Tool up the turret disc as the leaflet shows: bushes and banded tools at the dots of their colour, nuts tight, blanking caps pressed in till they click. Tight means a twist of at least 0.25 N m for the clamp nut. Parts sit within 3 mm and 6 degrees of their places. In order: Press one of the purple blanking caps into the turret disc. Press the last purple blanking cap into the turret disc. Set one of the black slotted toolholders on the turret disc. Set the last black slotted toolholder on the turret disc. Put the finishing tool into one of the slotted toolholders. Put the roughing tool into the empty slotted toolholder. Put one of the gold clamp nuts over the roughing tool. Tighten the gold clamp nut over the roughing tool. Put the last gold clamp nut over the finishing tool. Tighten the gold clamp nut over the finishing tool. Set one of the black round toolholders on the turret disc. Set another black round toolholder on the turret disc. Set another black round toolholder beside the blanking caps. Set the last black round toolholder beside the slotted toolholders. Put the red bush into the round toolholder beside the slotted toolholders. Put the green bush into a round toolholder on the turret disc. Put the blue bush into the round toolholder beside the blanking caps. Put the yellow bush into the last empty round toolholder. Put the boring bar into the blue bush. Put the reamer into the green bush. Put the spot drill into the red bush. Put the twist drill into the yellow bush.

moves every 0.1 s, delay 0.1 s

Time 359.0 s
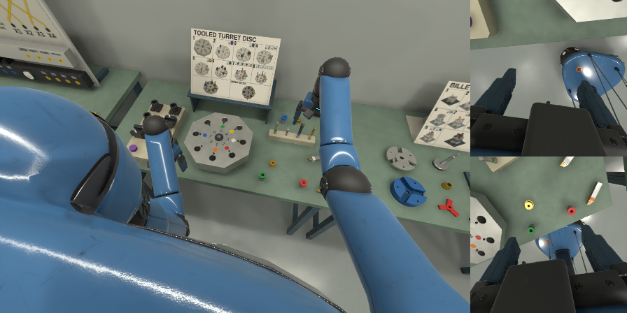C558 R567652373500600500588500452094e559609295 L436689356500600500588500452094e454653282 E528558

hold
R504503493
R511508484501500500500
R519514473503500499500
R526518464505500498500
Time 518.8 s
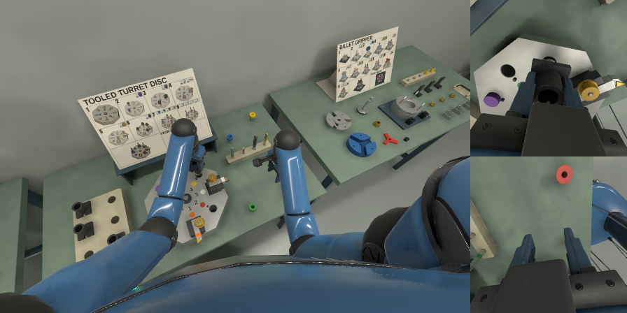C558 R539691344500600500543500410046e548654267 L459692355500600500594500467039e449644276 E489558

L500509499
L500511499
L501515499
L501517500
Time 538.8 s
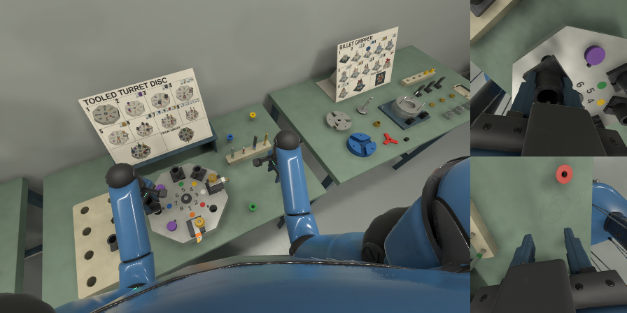C558 R539691344500600500543500410046e548654267 L421691314500600500534500594038e442654240 E489558

L500512499
L500509499
L500511500
L500515500
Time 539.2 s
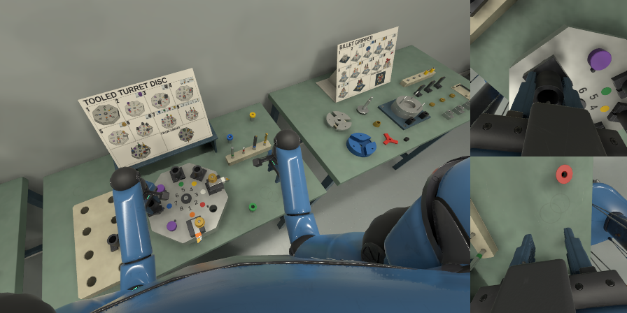C558 R539691344500600500543500410046e548654267 L421697314500600500534500594038e442654239 E489558

L500516500
L500515500
L500512500
L500508500
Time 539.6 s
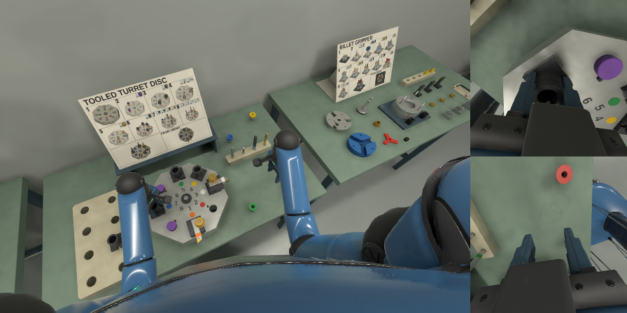C558 R539691344500600500543500410046e548654267 L421705314500600500534500594038e443654237 E489558

L500503500
hold
hold
hold
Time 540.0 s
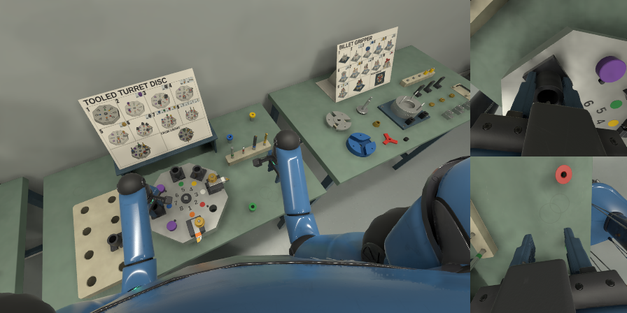C558 R539691344500600500543500410046e548654268 L421706314500600500534500594038e442654238 E489558

L500503500500500501514
hold
L500502500500500500500
hold
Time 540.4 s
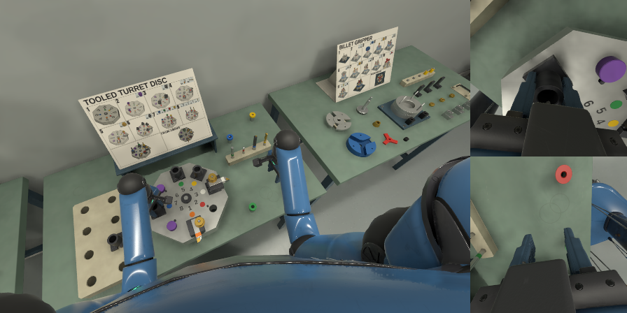C558 R539691344500600500543500410046e548654268 L421706314500600500534500594042e442654238 E489558

L500500500
L501496500
L501485499
L499473499
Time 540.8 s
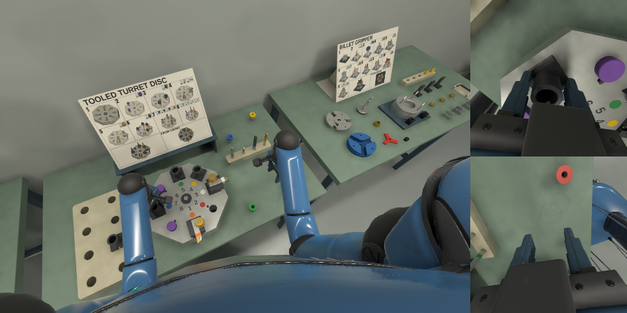C558 R539691344500600500543500410046e548654267 L421705314500600500534500594052e443654237 E489558

L496464498501500501500
L492462494502500501503
L477475482
L461492470
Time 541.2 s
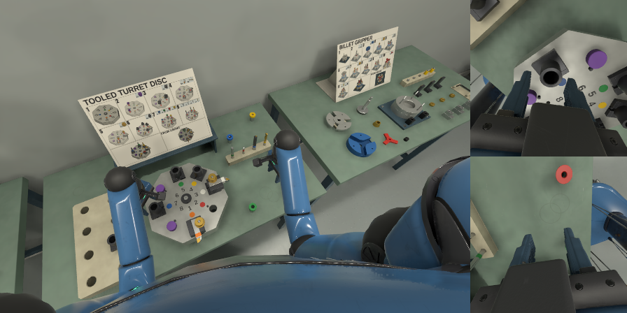C558 R539691344500600500543500410046e548654267 L418690312499600503534498594052e442654238 E489558

L455508464499500499500
L455518463498500499505
L456522464498500500500
L459521467
